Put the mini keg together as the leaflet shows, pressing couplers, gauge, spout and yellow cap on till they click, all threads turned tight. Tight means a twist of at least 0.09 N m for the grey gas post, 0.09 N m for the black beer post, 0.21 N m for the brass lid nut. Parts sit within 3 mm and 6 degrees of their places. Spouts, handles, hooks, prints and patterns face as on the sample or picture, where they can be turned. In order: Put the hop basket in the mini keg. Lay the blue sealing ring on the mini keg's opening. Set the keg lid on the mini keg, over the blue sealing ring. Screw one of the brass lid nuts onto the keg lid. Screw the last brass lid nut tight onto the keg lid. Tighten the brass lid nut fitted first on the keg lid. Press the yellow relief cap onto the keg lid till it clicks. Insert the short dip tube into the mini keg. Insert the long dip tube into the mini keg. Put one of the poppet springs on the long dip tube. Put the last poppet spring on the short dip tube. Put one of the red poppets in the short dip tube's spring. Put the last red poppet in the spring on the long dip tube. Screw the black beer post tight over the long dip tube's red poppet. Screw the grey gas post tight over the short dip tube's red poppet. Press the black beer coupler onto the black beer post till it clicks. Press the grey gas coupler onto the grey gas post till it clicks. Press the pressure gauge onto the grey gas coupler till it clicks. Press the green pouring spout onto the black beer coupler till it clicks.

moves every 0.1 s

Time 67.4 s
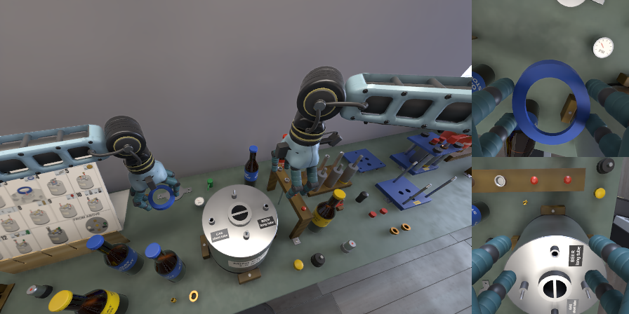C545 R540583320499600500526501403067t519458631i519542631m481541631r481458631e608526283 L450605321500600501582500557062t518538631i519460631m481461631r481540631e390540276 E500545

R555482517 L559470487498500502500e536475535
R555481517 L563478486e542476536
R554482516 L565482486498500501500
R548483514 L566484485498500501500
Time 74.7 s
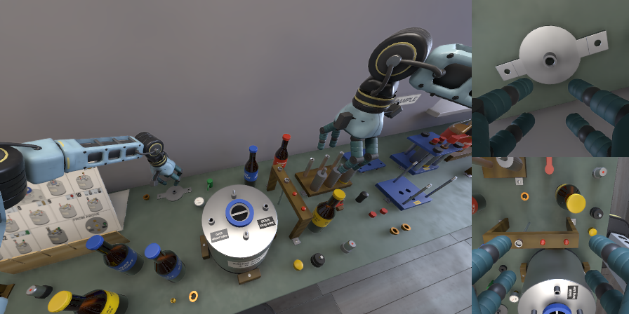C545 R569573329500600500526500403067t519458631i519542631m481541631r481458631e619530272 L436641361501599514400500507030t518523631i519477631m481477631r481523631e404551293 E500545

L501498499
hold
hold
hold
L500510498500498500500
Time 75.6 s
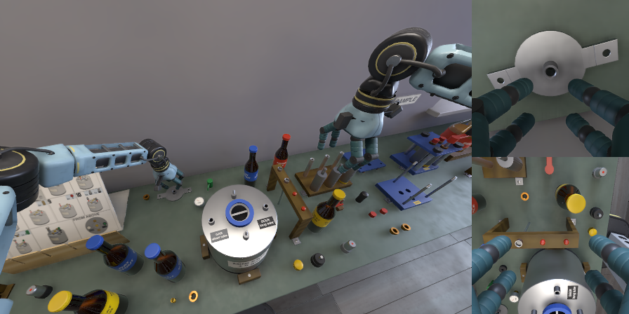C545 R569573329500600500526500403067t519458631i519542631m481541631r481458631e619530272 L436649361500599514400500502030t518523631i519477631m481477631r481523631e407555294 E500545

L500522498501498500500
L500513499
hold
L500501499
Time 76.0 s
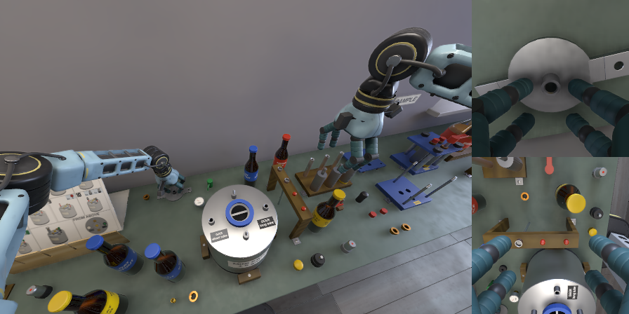C545 R569573329500600500526500403067t519458631i519542631m481541631r481458631e619530272 L436655361500599514400500500030t518523631i519477631m481477631r481523631e408558295 E500545

hold
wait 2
Lt500495500i500505500m500505500r500495500
hold
Lt500495500i500505500m500505500r500495500
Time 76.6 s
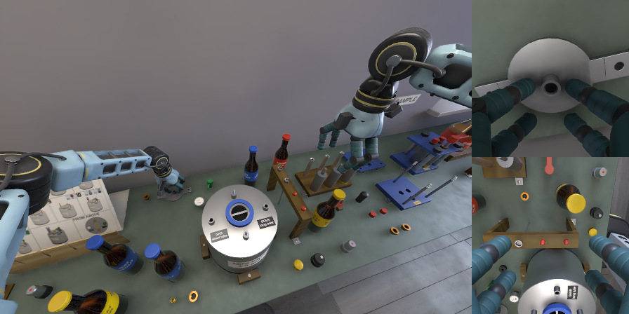C545 R569573329500600500526500403067t519458631i519542631m481541631r481458631e619530272 L436655361500599514400500500023t518519631i519480631m481480631r481520631e408558295 E500545

Lt500495500i500505500m500505500r500495500
Lt500495500i500505500m500505500r500495500
Lt500495500i500505500m500505500r500495500
Lt501500500i500505500m500505500r500495500
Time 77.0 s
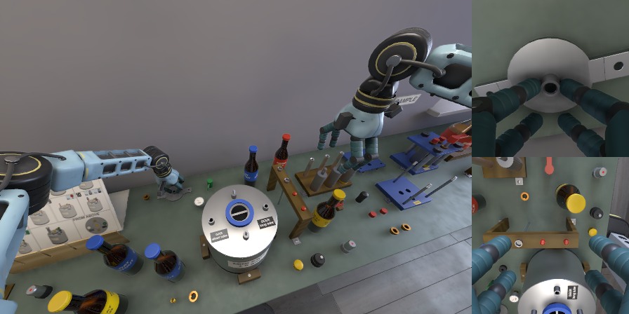C545 R569573329500600500526500403067t519458631i519542631m481541631r481458631e619530272 L436655361500599514400500500014t518515631i519485631m481486631r481514631e408558295 E500545

Lt500501500i500500499m500505500r500495500
Lm500505500r500495500
Lm500505500r500495500
Lm500505500r500495500
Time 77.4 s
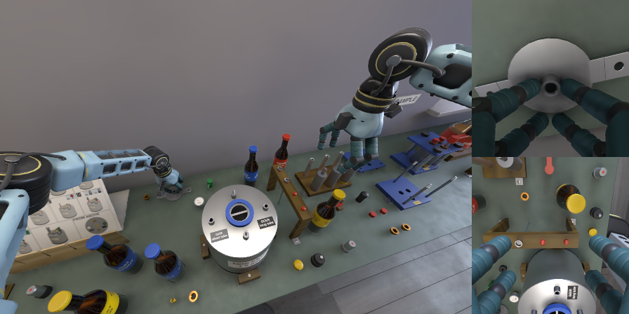C545 R569573329500600500526500403067t519458631i519542631m481541631r481458631e619530272 L436655361500599514400500500015t518516631i519484631m481491631r481509631e408558295 E500545

Lt500499500m500501500r500499500
Lt500493497i500510496m500509495r500491495
Lt500486494i500519492m500518490r500482490
Lt500483492i500525488m500523486r500477486
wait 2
L500486499
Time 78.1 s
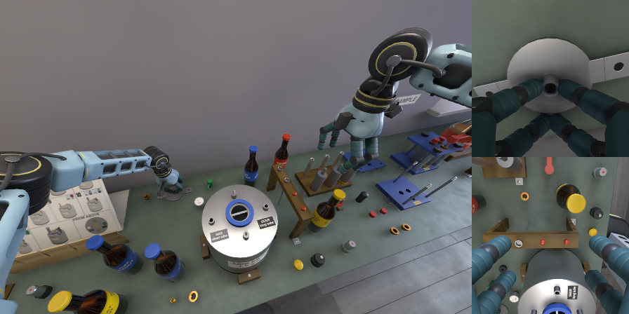C545 R569573329500600500526500403067t519458631i519542631m481541631r481458631e619530272 L436655361500599514400500500011t518513630i519486630m481495630r481505630e408558295 E500545

L500472499
L500454499
L500440499
L500432499e489469491
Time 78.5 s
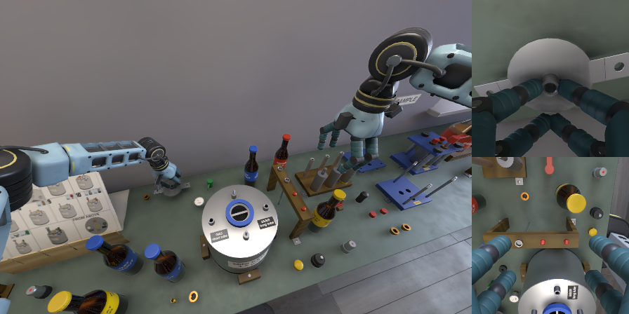C545 R569573329500600500526500403067t519458631i519542631m481541631r481458631e619530272 L436643361500599515400500500011t518513630i519486630m481495630r481505630e404552293 E500545

L500429498e491469491
L500428498e493469490
L500428498
L501428498
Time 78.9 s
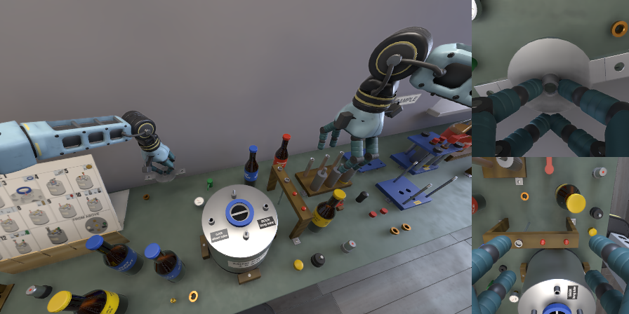C545 R569573329500600500526500403067t519458631i519542631m481541631r481458631e619530272 L436619361500599515400500500011t518513630i519486630m481495630r481505630e401541288 E500545

L504428496499502500500
L513432490499508500500
L523438483499514500500
L536452474500522500500
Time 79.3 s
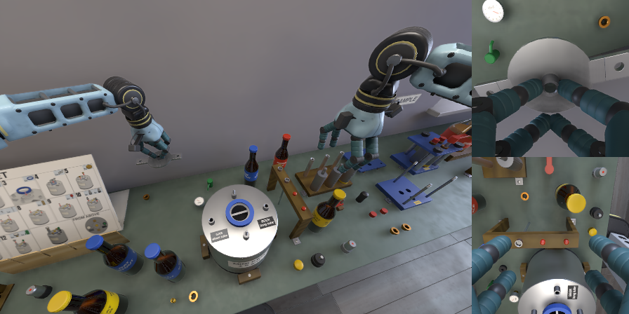C545 R569573329500600500526500403067t519458631i519542631m481541631r481458631e619530272 L438598359501599515400500505011t518513630i519486630m481495630r481505630e400533285 E500545

L547467466500528500500
L554482461500532500500e506487500
L558491458499535500500
L559497458499536500500
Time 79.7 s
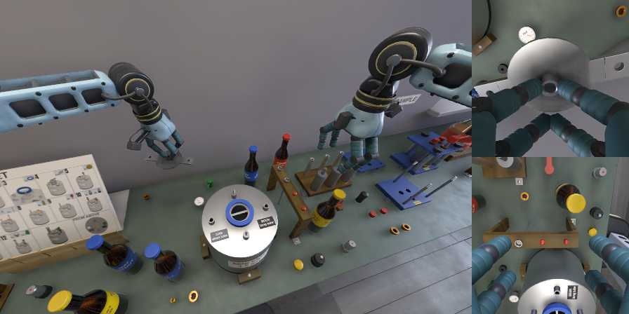C545 R569573329500600500526500403067t519458631i519542631m481541631r481458631e619530272 L454588349505599514407500536011t518513630i519486630m481495630r481505630e400529284 E500545

L559499457499536500500
L560500457499536500500
L560499457499536499500
L560499457499536499500t500486494
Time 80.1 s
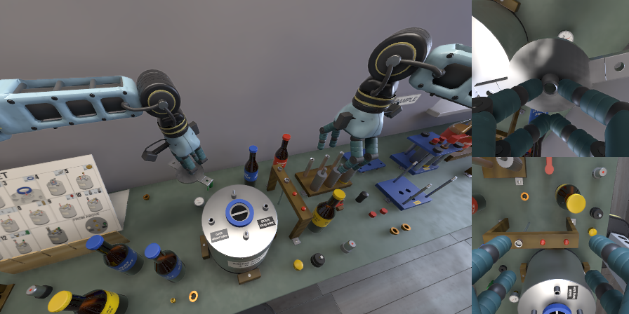C545 R569573329500600500526500403067t519458631i519542631m481541631r481458631e619530272 L477588333510599510433499574011t518513630i519486630m481495630r481505630e406527288 E500545

L559499457499536499500
L559500458499536499500
L559500458500536499500e539495519
L557504459500534499500
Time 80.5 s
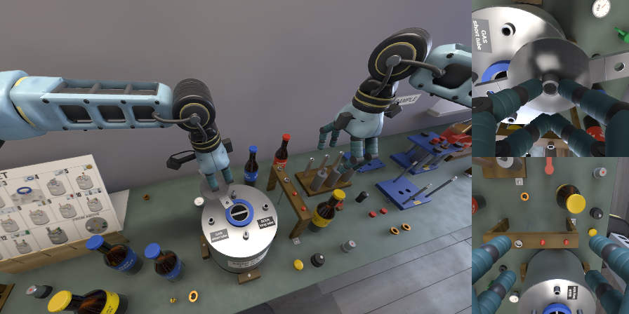C545 R569573329500600500526500403067t519458631i519542631m481541631r481458631e618530272 L497588319513599505469499595011t518513630i519487630m481495630r481505630e416526294 E500545

L552510463500531499500
L537518473499523499500
L521523484
L508518492499506499500
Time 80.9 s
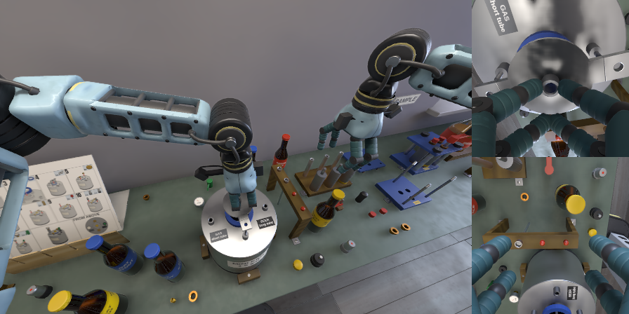C545 R569573329500600500526500403067t519458631i519542631m481541631r481458631e618530272 L510593310514599501498500600011t518513630i519487630m481495630r481505630e427527299 E500545

hold
hold
L499500498
hold
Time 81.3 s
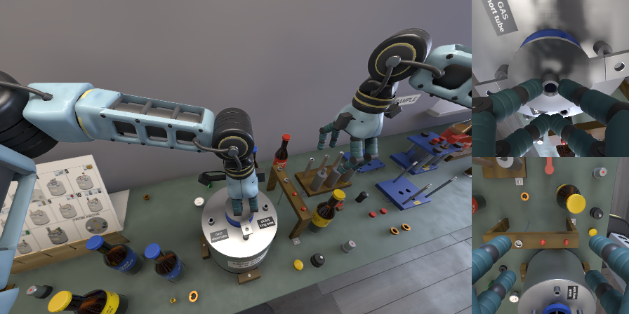C545 R569573329500600500526500403067t519458631i519542631m481541631r481458631e618530272 L511596309515599500500500600011t518513630i519487630m481495630r481505630e428528300 E500545

hold
hold
hold
L498499499
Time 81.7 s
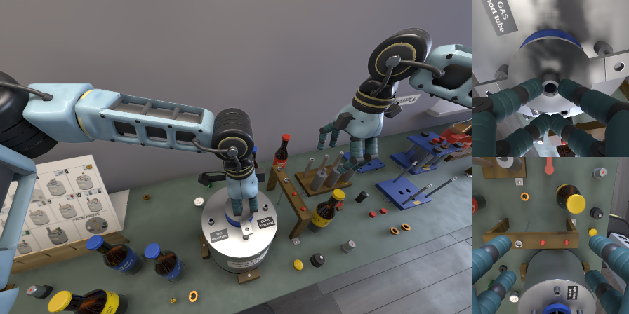C545 R569573329500600500526500403067t519458631i519542631m481541631r481458631e618530272 L511596309515599500500500600011t518513630i519487630m481495630r481505630e428528300 E500545

hold
hold
hold
L498503499
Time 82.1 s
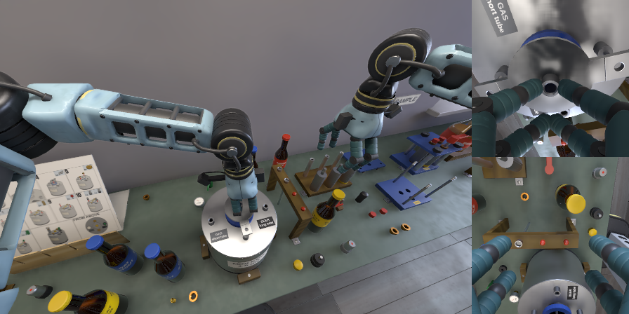C545 R569573329500600500526500403067t519458631i519542631m481541631r481458631e618530272 L511596309515599500500500600011t518513630i519487630m481495630r481505630e428528300 E500545

L498507499
L498509499499500500500
L499510499
L499511499
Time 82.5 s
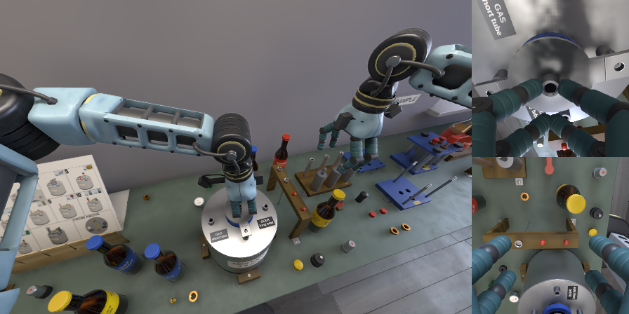C545 R569573329500600500526500403067t519458631i519542631m481541631r481458631e618530272 L511599309515599499500501600011t518513630i519487630m481495630r481505630e428530300 E500545

L499512499
L499508499
hold
hold
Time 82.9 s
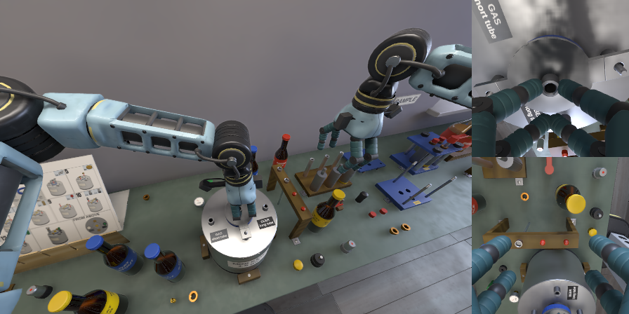C545 R569573329500600500526500403067t519458631i519542631m481541631r481458631e618530272 L511602309515599499500501600011t518513630i519487630m481495630r481505630e428531301 E500545

hold
L499500499t500492497i500514494m500512494r500488494
Lt500499500i500501500m500501500r500499500
Lt500502500i500498500m500498500r500502500
Lt500504500i500496500m500496500r500504500
Lt500509500i500491500m500487500r500513500
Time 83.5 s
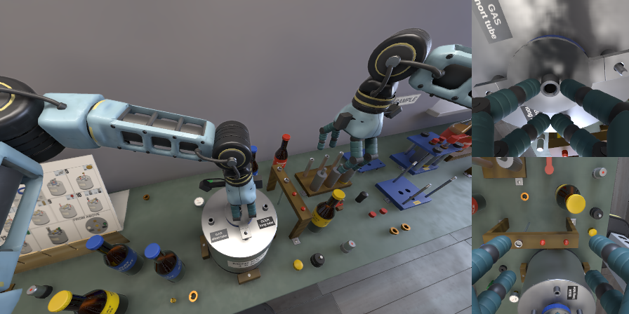C545 R569573329500600500526500403067t519458631i519542631m481541631r481458631e618530272 L511603309515599499500501600018t518517630i519483630m481492630r481509630e428531301 E500545

Lt500510500i500490500m500486500r500514500
Li500495500m500488500
Lt500505500m500493500r500506500
Lt500503501i500501501
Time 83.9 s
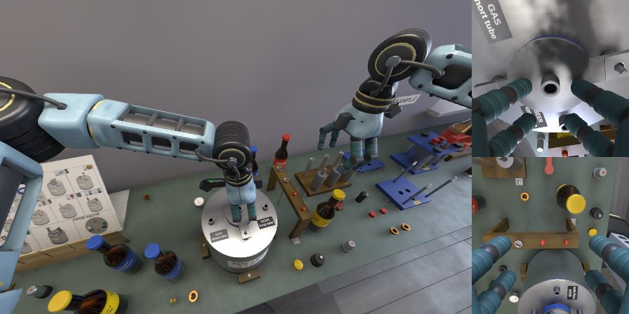C545 R569573329500600500526500403067t519458631i519542631m481541631r481458631e618530272 L511603309515599499500501600034t518526631i519476631m481478631r481522631e428531301 E500545

Lt500500501
Lt500498500r500501500
Lt500495499i500507498m500507498r500493498
Lt500491497i500515495m500514496r500486496
Lt500493498i500513496m500512497r500488497
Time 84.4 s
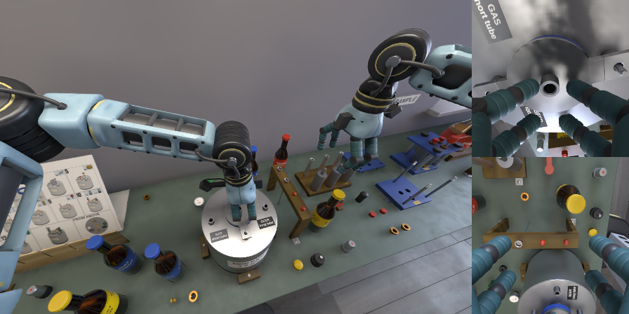C545 R569573329500600500526500403067t519458631i519542631m481541631r481458631e618530272 L511603309515599499500501600019t518520629i519485629m481486628r481514628e428531301 E500545

L499499499t500502501i500494501m500494502r500507502
L499491499i500489503r500511503
L499482499
L499471499501500504500i500496501
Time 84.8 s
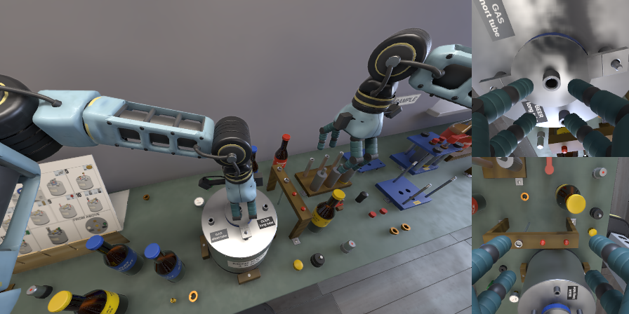C545 R569573329500600500526500403067t519458631i519542631m481541631r481458631e618530272 L511599309515599499500501600030t518523631i519477631m481478631r481522631e428530300 E500545

L500464499501500509500
L501464498501500511500
L501470498501500511500
L500481498500500508500
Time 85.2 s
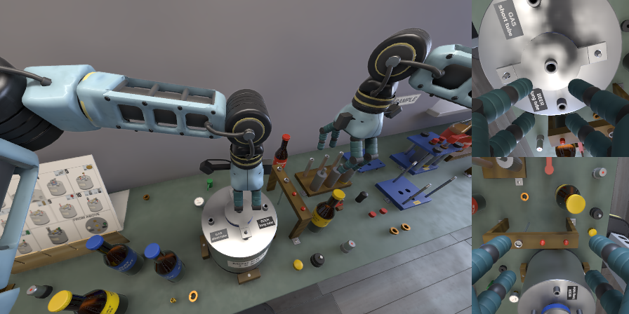C545 R569573329500600500526500403067t519458631i519542631m481541631r481458631e618530272 L511588309503600500500500600031t518523631i519477631m481477631r481523631e433524299 E500545

hold
hold
hold
hold
hold
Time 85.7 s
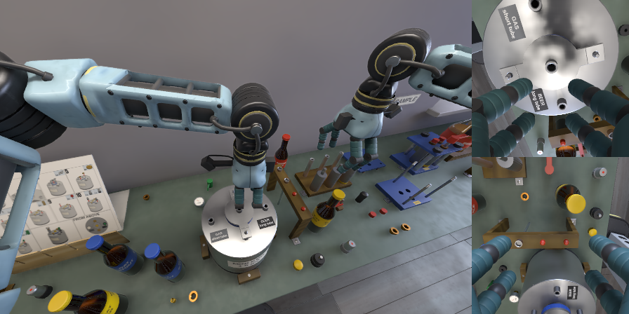C545 R569573329500600500526500403067t519458631i519542631m481541631r481458631e618530272 L511587309500600500500500600031t518523631i519477631m481477631r481523631e435523299 E500545

B500501501
B498506504
B496514509
B494523514
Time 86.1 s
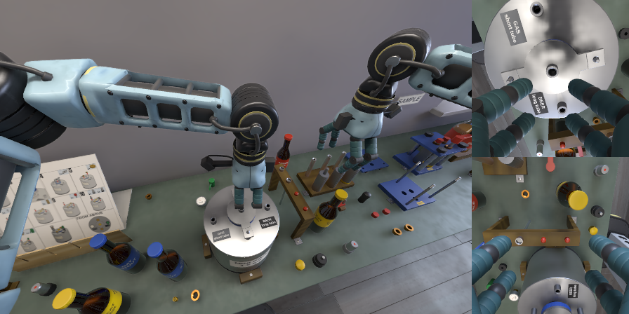C545 R568574329500600500526500403067t519458631i519542631m481541631r481458631e616530272 L510587309500600500499500600031t518523631i519477631m481477631r481523631e433523298 E500545

B492531519
B489538523
B487544527
B486550531
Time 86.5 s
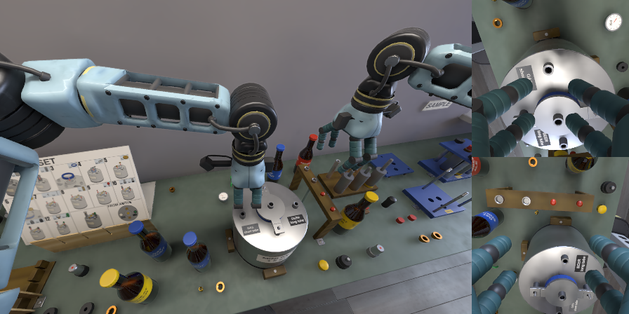C545 R568573329500600500526500403067t519458631i519542631m481541631r481458631e618530272 L510587309500600500499500600031t518523631i519477631m481477631r481523631e434523298 E500545

B485555535
B483559537
B481562539
B480565541
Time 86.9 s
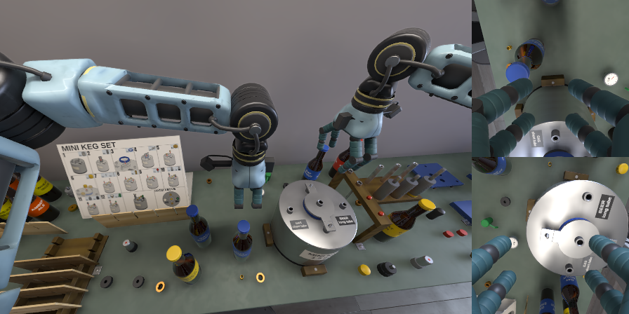C545 R568573329500600500526500403067t519458631i519542631m481541631r481458631e618530272 L510587309500600500499500600031t518523631i519477631m481477631r481523631e434523298 E500545

B480567543
B480568543
B480567542
B481566541
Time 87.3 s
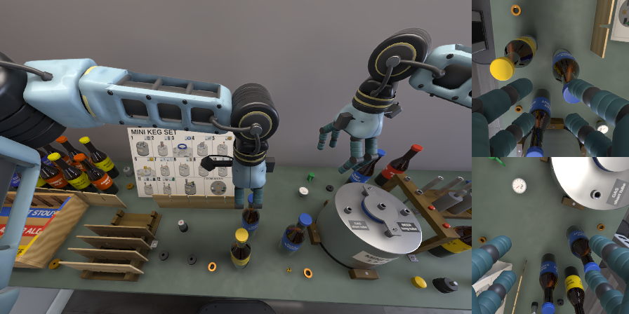C545 R569573329500600500526500403067t519458631i519542631m481541631r481458631e619530272 L511587309500600500499500600031t518523631i519477631m481477631r481523631e435523298 E500545

B481564540
B482561538
B483557536
B485552533
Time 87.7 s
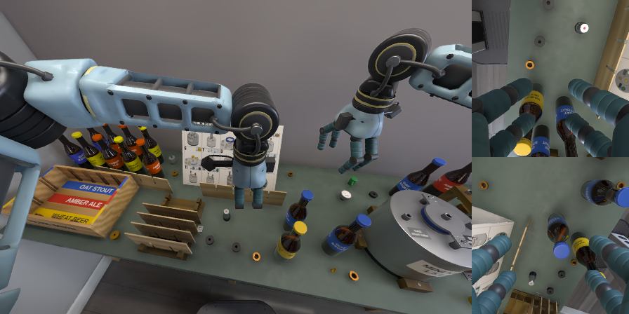C545 R569573329500600500526500403067t519458631i519542631m481541631r481458631e619530272 L511587309501600500500500600031t518523631i519477631m481477631r481523631e436523299 E500545

B487547530
B489540525
B491533521
B493526516
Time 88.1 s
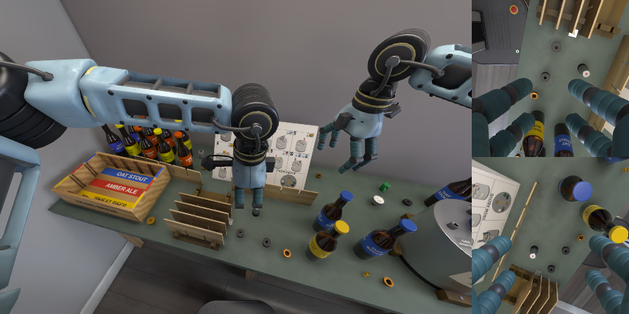C545 R569573329501600500526500403067t519458631i519542631m481541631r481458631e619530272 L511587309501600500500500600031t518523631i519477631m481477631r481523631e436523299 E500545

B495519512
B497511507
B500505504
B507508506
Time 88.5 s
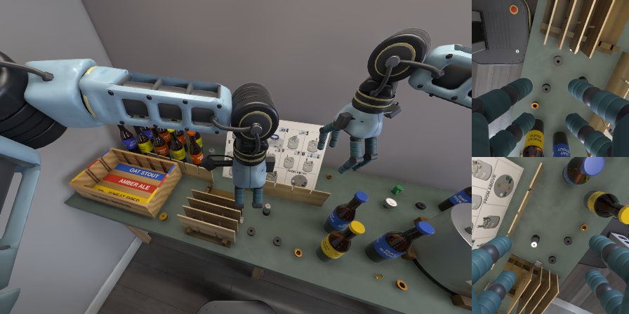C545 R569573329500600500526500403067t519458631i519542631m481541631r481458631e619530273 L511587309501600500499500600031t518523631i519477631m481477631r481523631e436523299 E500545

B515518514
B523530523
B529539530
B533546535
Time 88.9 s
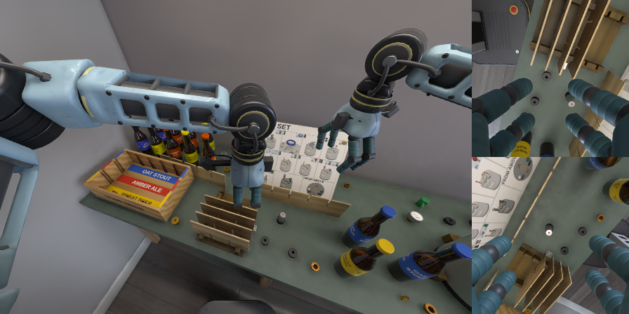C545 R567573330500600500526501403067t519458631i519542631m481541631r481458631e612530277 L509587309500600500499500600031t518523631i519477631m481477631r481523631e429523300 E500545

B535549537
B536549537
B534545535
B530540531
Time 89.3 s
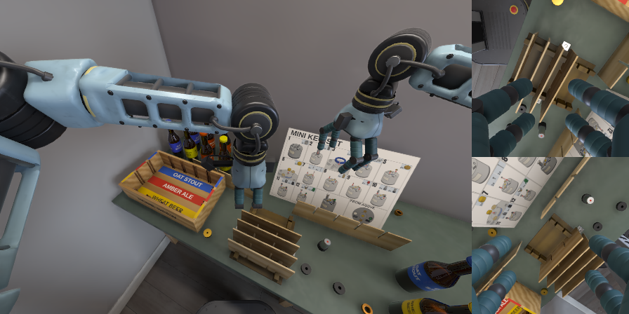C545 R569573329500600500526500403067t519458631i519542631m481541631r481458631e619530272 L511587309500600500499500600031t518523631i519477631m481477631r481523631e436523298 E500545

B524532525
B517523518
B509512510
hold
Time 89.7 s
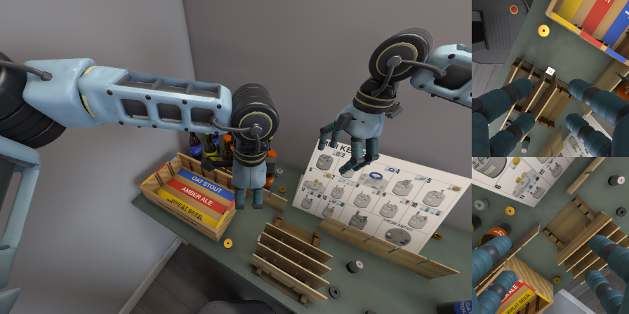C545 R569573328501600500526500403067t519458631i519542631m481541631r481458631e620530271 L511587308501600500499500600031t518523631i519477631m481477631r481523631e437522297 E500545

hold
hold
hold
hold
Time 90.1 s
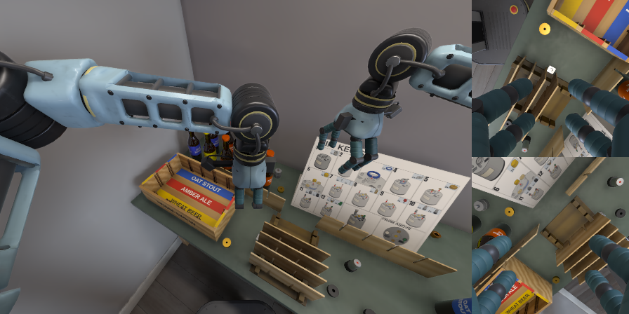C545 R569573329500600500526500403067t519458631i519542631m481541631r481458631e618530273 L511587309500600500500500600031t518523631i519477631m481477631r481523631e434523299 E500545

hold
hold
hold
hold
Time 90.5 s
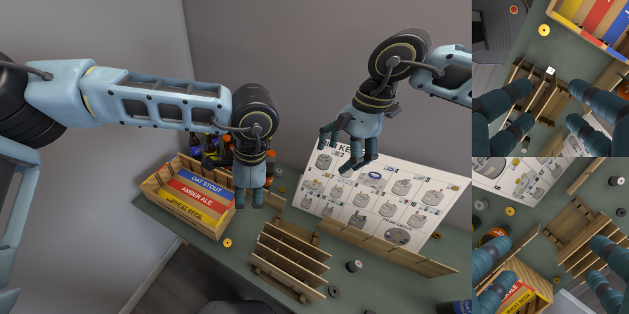C545 R569573329500600500526500403067t519458631i519542631m481541631r481458631e618530272 L511587309500600500499500600031t518523631i519477631m481477631r481523631e435523299 E500545

hold
hold
R496508505500506500500t500507500i500493500m500493500r500507500 L487497502
R493519511500512500500t500512500i500488500m500488500r500512500 L474495506
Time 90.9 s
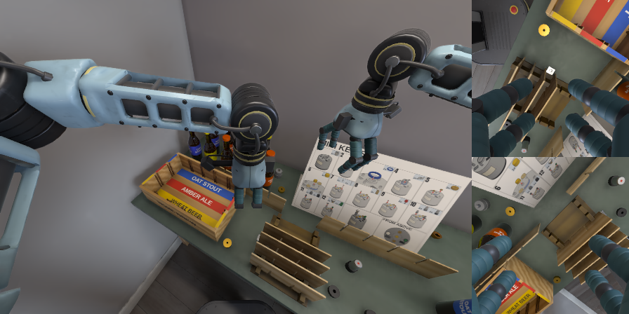C545 R568574330500600500524500403065t519460631i519541631m481540631r481459631e618530273 L510587309500600500499500600031t518523631i519477631m481477631r481523631e434523299 E500545

R489532520500520500500t500512500i500488500m500488500r500512500 L458492511
R486542527500526500500t500512500i500488500m500488500r500512500 L448491514
R484548532500531500500t500502500i500497500m500497500r500503500 L442489516
R483552534501533500500t500506499i500491498m500491498r500509498 L439489516
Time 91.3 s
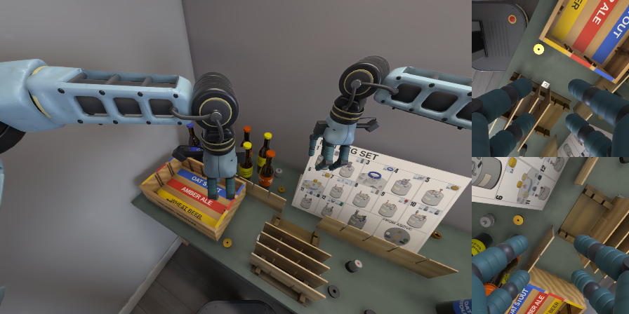C545 R565586338500600499497499400038t519473631i519528631m481528631r481472631e614532280 L494584314501600500499500600031t518523631i519477631m481477631r481523631e420524295 E500545

R484553534501533500500t500501500i500498500m500498500r500502500 L439488516
R484554533501533500500t500505499i500494499m500494499r500507499e472512531 L439488516
R485555531501531500500t500502501i500498501m500499501r500501501 L439488516
R486556529501528500500t500503499i500496499m500496499r500504499 L439489516
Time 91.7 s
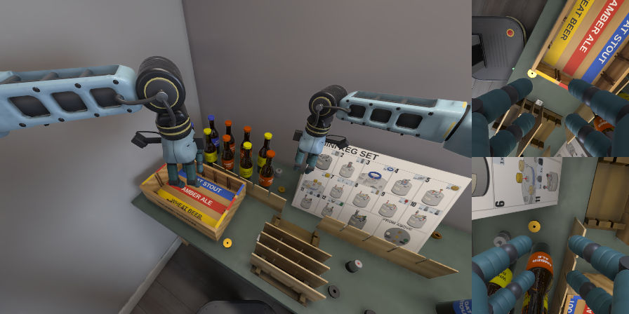C545 R559605350500600499460499409030t519477631i519523631m481523631r481477631e605536290 L474580319501600500499500600031t518523631i519477631m481477631r481523631e404527286 E500545

R488557524501524500500t500499500i500501500m500501500r500500501 L438489516e469509474
R491558519501520500500t500499500i500501500m500501500r500499500 L439489516e473508474
R493559514502515500500t500499501i500501501m500501501 L440488516
R495559509502510500500r500499500 L443488515
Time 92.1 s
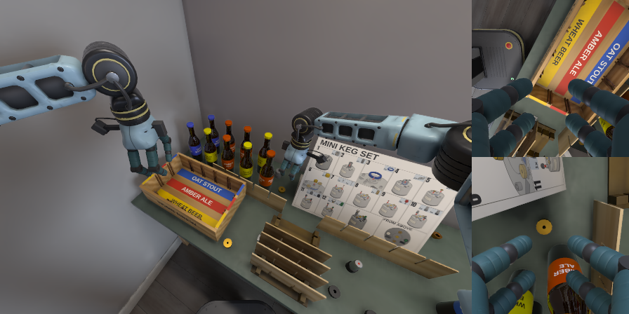C545 R556625357500600499438499421030t519477631i519523631m481523631r481477631e597545298 L453576325501600500499500600031t518523631i519477631m481477631r481523631e394530277 E500545

R498559505502506500500 L451490513
R499557502501503500500 L461492510
R501548500 L476495506
R501537499 L489497503
